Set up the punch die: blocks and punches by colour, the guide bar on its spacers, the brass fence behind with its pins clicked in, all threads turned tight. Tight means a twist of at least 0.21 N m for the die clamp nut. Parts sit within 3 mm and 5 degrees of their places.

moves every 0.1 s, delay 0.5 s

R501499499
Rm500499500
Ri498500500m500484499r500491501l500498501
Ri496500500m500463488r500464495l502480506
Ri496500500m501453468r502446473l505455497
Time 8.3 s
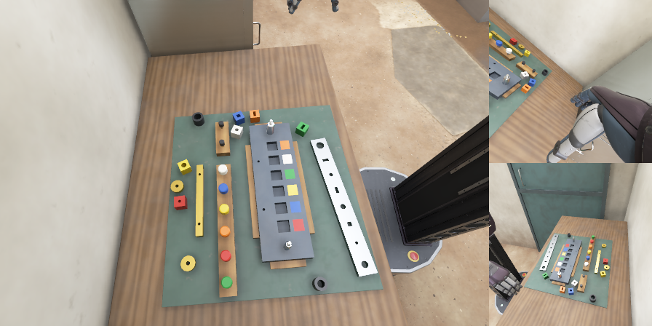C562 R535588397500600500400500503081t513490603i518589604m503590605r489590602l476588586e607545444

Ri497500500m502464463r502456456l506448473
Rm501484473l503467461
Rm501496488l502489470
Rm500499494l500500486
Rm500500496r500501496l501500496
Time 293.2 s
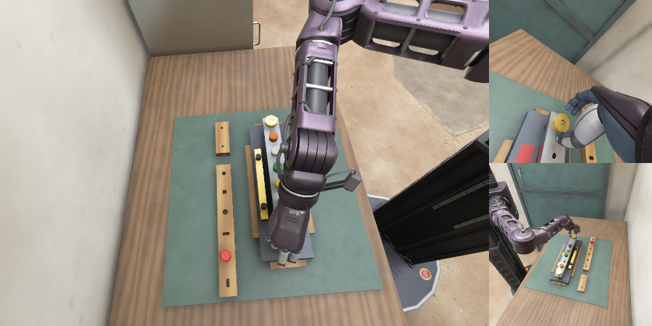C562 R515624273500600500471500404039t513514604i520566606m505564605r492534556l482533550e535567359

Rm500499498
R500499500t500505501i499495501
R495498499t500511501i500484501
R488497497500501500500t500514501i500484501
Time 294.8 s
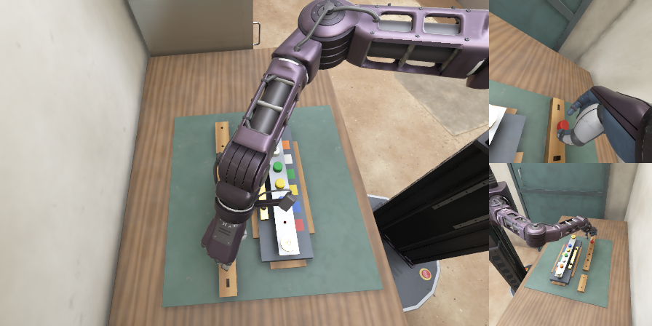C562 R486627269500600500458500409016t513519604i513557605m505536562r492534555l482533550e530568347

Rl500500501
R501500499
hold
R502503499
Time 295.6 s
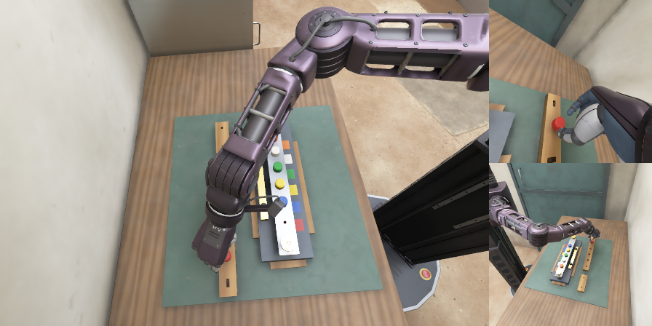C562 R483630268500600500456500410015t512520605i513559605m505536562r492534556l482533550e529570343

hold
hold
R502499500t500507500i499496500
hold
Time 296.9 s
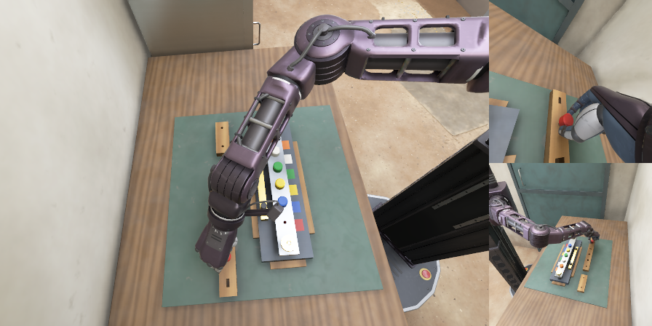C562 R484635268501600500456500410009t512524605i513556605m505536562r492534555l482533550e529573342

R508478503t501504499i500496499r500500498
R515474506m500501498r500501498l500501499
R527473514m500501500
R538477520t501506498i501494498
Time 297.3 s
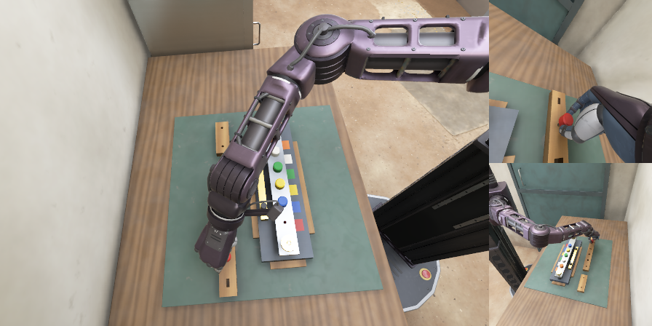C562 R483634268501600500456500410008t512525604i513555605m505536558r492534553l483533548e529572342

R545482525t501508498i501493498r500501499l500501499e516488539
R547489525t501509498i501492498m500500499
R543495522t501510498i502491498m500500498r500501498l500501498
R537499519t501511497i502489497
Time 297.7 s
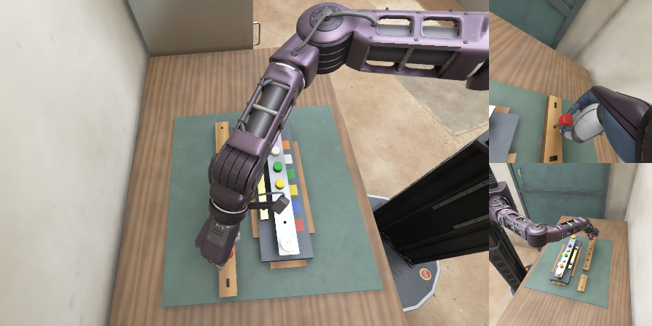C562 R486626269500600500456500410009t513525604i513556605m505537555r492534550l482533546e529569346

R527502514m500500498
R518503508r499501499
R509502503t501509497i501490497
Rt500505499i500494499
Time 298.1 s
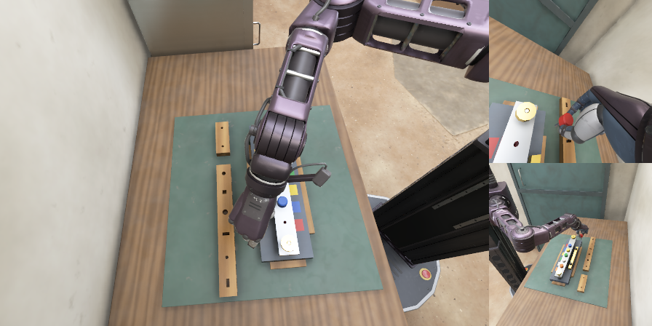C562 R502619278500600500456500410009t513525604i513555605m505537555r492535549l482534545e536565361

Rt500504499i500495499m500500501r500500501l500500501
Rm500500502r500499502
Rm500500503l500499501
R501501500499500500500
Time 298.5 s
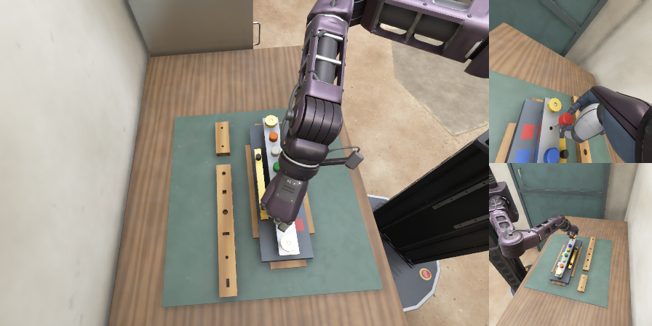C562 R514619284500600500456500410008t513526604i513555605m505537553r492536548l482535543e541565369

R501503501498500500500
R500504502
R500504501
R501505500
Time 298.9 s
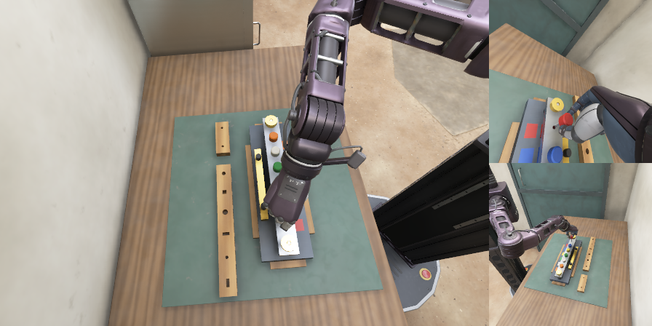C562 R515619284500600500456500410009t513525604i512556605m506537553r491536548l482535544e542565369

R501506499
R501507499
R501509499
R501509500
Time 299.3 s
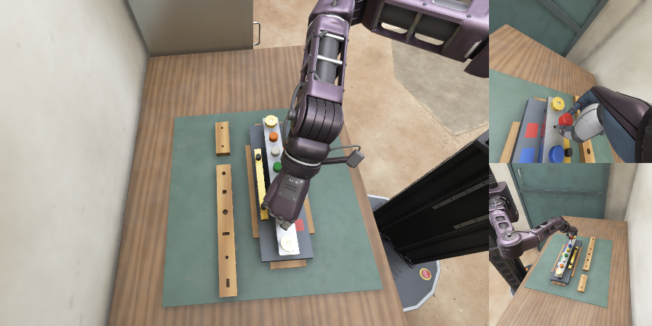C562 R515620285501600498456499410009t513525604i512556605m506537556r491535549l482534544e542565370

R501508499
R501507499
R501506500
R501504500
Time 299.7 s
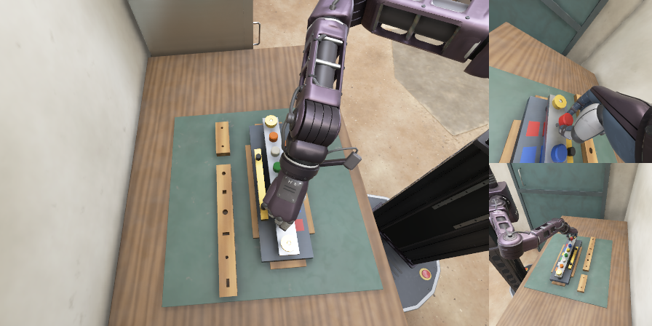C562 R515623285501600498456499410009t513525604i512556605m506537556r491535549l482534544e542566370

R501503499
R501503499
hold
hold
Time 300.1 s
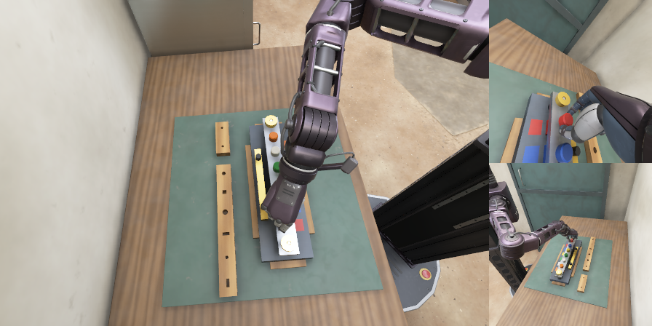C562 R515626285501600498456499410009t513525604i512556605m506537556r491535549l482534544e542567369

hold
Rt500502499i501497499
Rt500501500i500499500
Rt500498500i500502500
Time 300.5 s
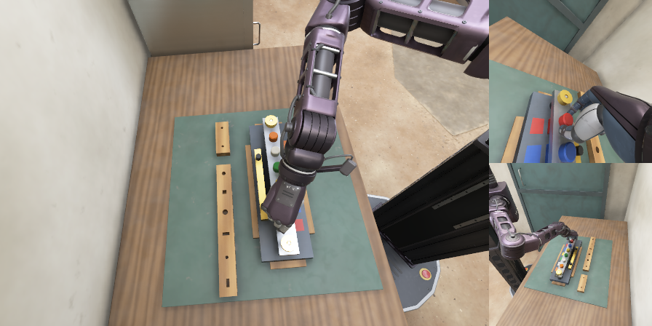C562 R515628285501600498456499410009t513525604i512556605m506537556r491535549l482534544e542567369

Rt500497500i500503500
Ri500503500
Rt500497500i500501500r500500501l500500501
Rm500499503l500500502
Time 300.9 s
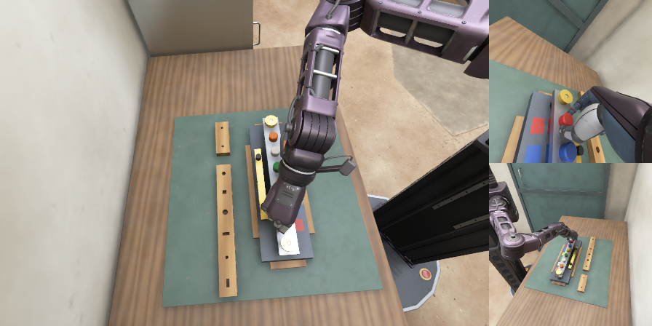C562 R515628285501600498456499410010t513525604i513556605m506537556r491535549l482534544e542567369

Rm500500504r500500502l500500503
R501498500m500500505
R501495500m500500504r500500502
R501491499l500500501
R501487499r500500502l500500501
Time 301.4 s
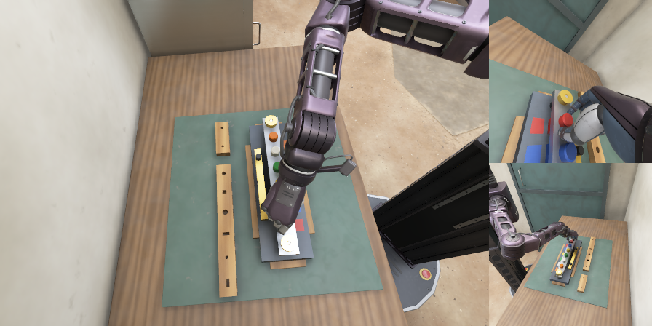C562 R515628285501600498456499410014t513521604i513559605m506537556r491535549l482534545e542567369

R501483499
R502480499r500500502l501500501
R503476500t500488500i500512500
R505470500t500483500i500517500
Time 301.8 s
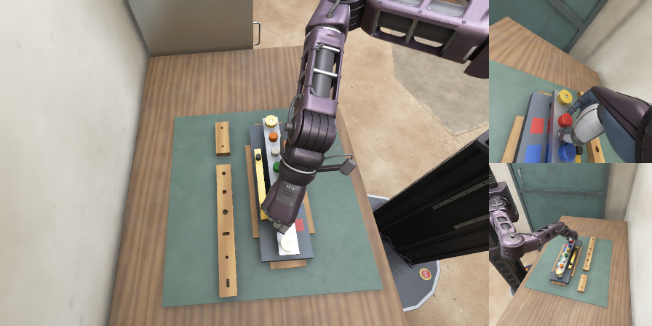C562 R515628285501600498456499410015t513520604i513559605m506537561r491535551l481534547e542567369

R510466500r500499501
R516465501501500501500l500499501
R521470501
R523479501
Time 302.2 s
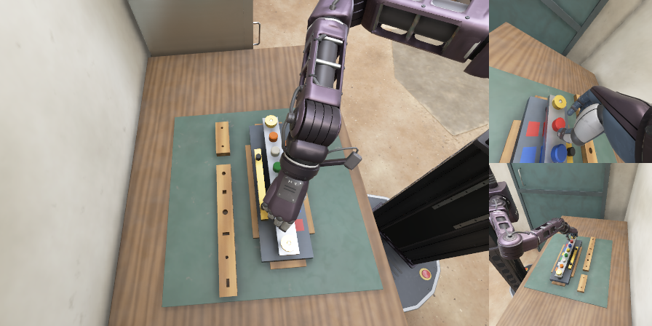C562 R515621285500600498456499410015t513520604i513559605m506537562r491535553l481534548e542565370

R521489501
R515496501
R509499500
R505500499
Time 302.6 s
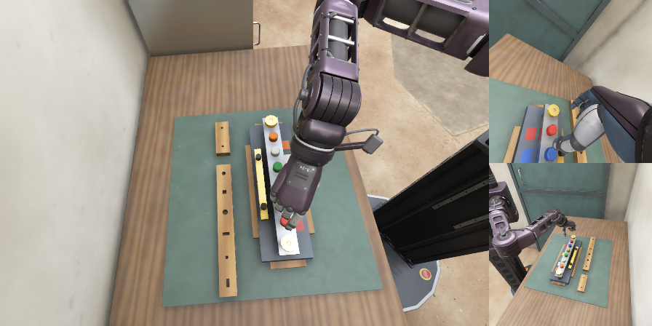C562 R518608285500600499456499410039t512504605i513575605m506537562r491534555l482534549e544563372

hold
hold
hold
hold
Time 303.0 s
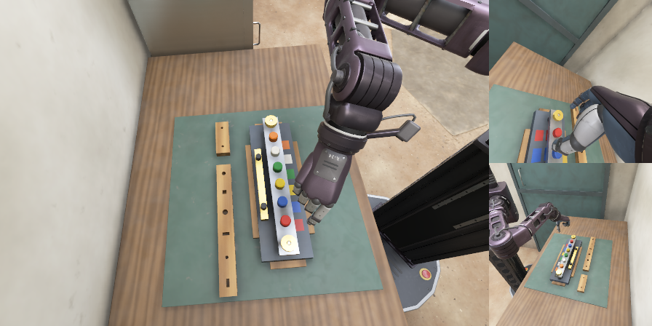C562 R526602286499600499456499410040t512503604i513576605m506537562r491534555l482533550e546561374

hold
hold
hold
hold
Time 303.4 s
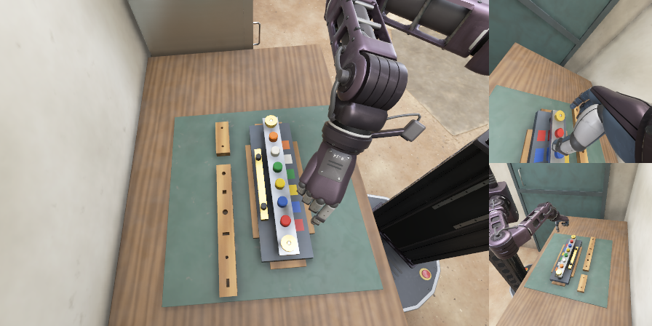C562 R527602286499600499456499410040t512503604i513576605m506537562r491534555l482533550e546561374

hold
hold
hold
hold
